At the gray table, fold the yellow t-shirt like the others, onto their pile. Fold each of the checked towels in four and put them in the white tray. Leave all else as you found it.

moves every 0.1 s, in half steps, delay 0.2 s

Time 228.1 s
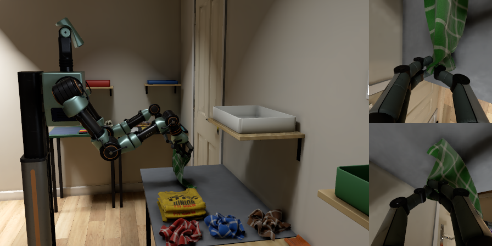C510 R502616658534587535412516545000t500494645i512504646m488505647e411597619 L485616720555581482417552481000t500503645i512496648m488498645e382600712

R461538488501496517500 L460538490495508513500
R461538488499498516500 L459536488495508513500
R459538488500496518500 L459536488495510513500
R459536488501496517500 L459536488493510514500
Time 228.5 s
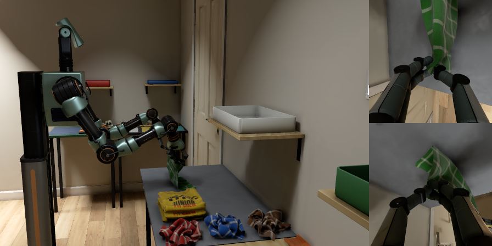C510 R494624656523590536410505543000t500494645i512504646m488505647e408599615 L477624718547585477412544484000t500503645i512496648m488498645e377602712

R458534487502496519500 L457534489493510514500
R456534486502496519500 L455534490493510514500
R456532486502496519500 L455534488493510514500
R454530486502496519500 L456530487493510512500
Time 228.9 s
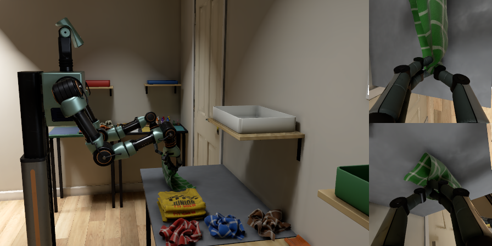C510 R485632654510592537409494541000t500494645i512504646m488505647e405601612 L469632715537588470407535489000t500503644i512496648m488498646e374604713

R454528486502496519500 L454530486493510512500
R451528486502496519500 L452528487491510513500
R454526486501496517500 L452526487491512513500
R451526486500496520500 L452524487491514513500
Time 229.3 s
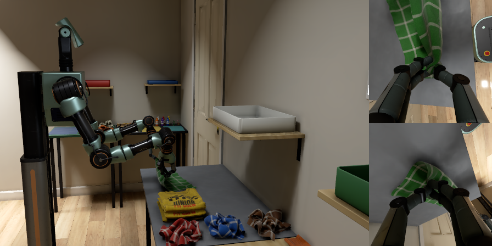C510 R475639651497592539410481538000t500494645i512504646m488505647e402603608 L459639713526589464404526494000t500503644i512496648m488498646e369605714

R451522486500496520500 L452520487491514513500
R453520485501498517500 L452520487493514512500
R470510492501498511500 L469512490494510507500
R488502497
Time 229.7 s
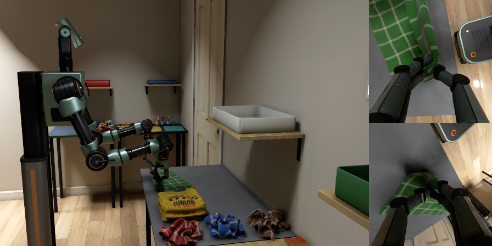C510 R465645649483590539412468535000t500494645i512504646m488504647e399605605 L449645710514589456401516502000t500503644i512496648m488498646e365606716

L498498501
hold
hold
R497498499
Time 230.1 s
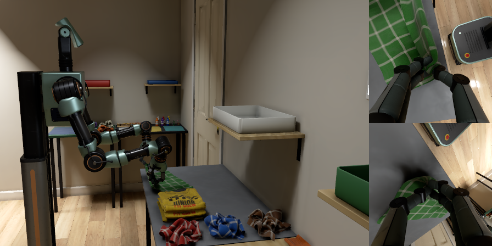C510 R461646648478589540414464535000t500494645i512504646m488504647e398605604 L445646709509588454401513506000t500503644i512496648m488498646e364607716

L499496498
R511488504499500494500 L504486500500500496500
R527474510500500487500 L512474503502498490500
R535470514499500483500 L519472507503498488500
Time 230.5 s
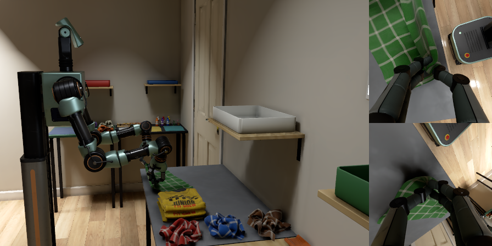C510 R461646648478589540413464535000t500494645i512504646m488504647e398605604 L445646709509588454401513506000t500503644i512496648m488498646e364607716

R538474515497500484500 L521476508505498487500
R541482516497500484500 L523484507506498488500
R543490517495498485500 L526490508506498488500
R542498518493496486500 L526496508503498488500
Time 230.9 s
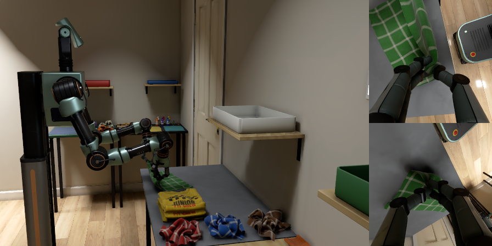C510 R468642650488592538410473535000t500494645i512504646m488505647e400604607 L449642710516588455402520505000t500503644i512496648m488498646e364607717

R544498519492496484500 L525498510505500487500
R543498520491498486500 L523500511506500488500
R543496522491498486500 L523498511506502488500
R543502522490496489500 L525504510508502489500
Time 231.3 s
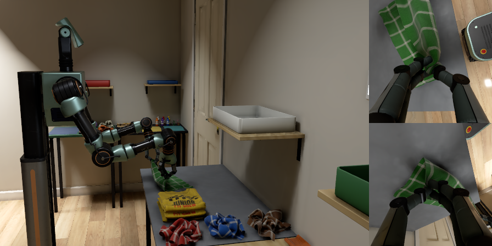C510 R478641654497594534407485534000t500494645i512504646m488505647e405601613 L455641712524588459404529505000t500503644i512496648m488498646e366606717

R541508521488494493500 L526508512508502489500
R541514521486496493500 L526516512508504489500
R539518521486496493500 L527520514510504489500
R536524520487496495500 L526524512510506489500
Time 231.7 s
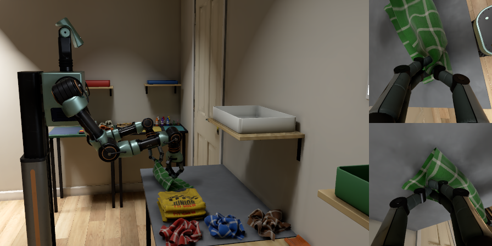C510 R488642658503596527405494532000t500494645i512503646m488505647e411597618 L461642715530588463407535507000t500503644i512496648m488498646e367606717

R535526519488494497500 L525524510509506487500
R535530517488494497500 L525526510509508487500
R530532517488496499500 L523528511508508489500
R518522509493498499500 L517520508506506493500
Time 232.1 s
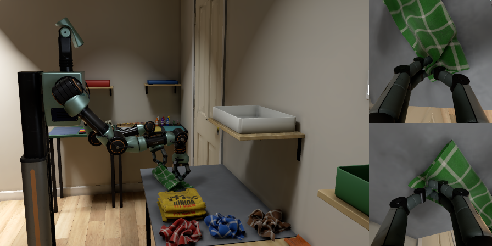C510 R496647662504598517404499529000t500494645i512503646m488505647e419590623 L467647717536587467410542514000t500503644i512496648m488498646e369605717

L505508502503502496500
R499498498
hold
R497498499
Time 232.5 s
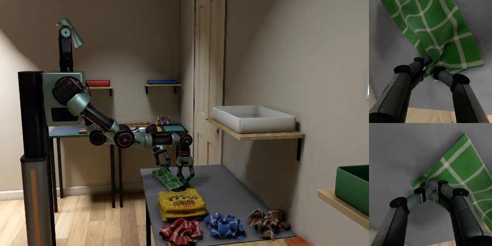C510 R501652664505599512404501527000t500494645i512503646m488505647e425583626 L471651719539586469413546519000t500503644i512497648m488498646e370605717

hold
L498496501
L495484498
R496498497500498500500 L489472496497500499500
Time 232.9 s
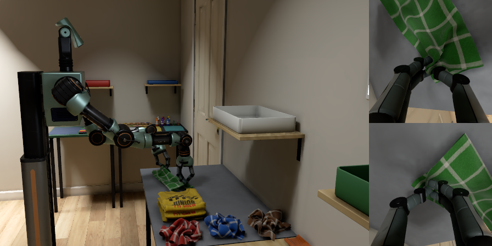C510 R501652664505599512404501527000t500494645i512503646m488505647e425583626 L470651719539586469413546519000t500503644i512497648m488498646e370605717

L484468494495500498500
R496500497 L479472492
R497502499498500501500 L474484488496500500500
R498502501 L470494483496502500500
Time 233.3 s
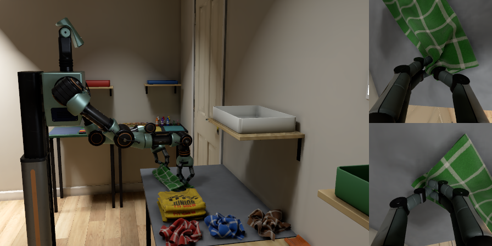C510 R501652664505599512403501526000t500494645i512503646m488505647e425583625 L469647719540586467414547518000t500503644i512497648m488498646e369605717

R498502501497500499500 L470498483495502498500
R498504501497500499500 L471500481495500498500
R500504500497500499500 L474508483496500495500
R502506499498500501500 L481518487496500495500
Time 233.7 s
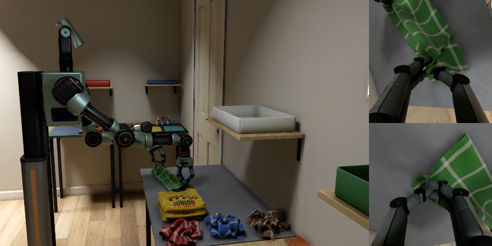C510 R501653664504599511403501526000t500494645i512503646m488505647e426582626 L463645716540584464414548517000t500503644i512497648m488498646e363607716

R501508497496500502500 L485528492496500495500
R501506497 L491530495497500495500
R500502500 L495520498
hold
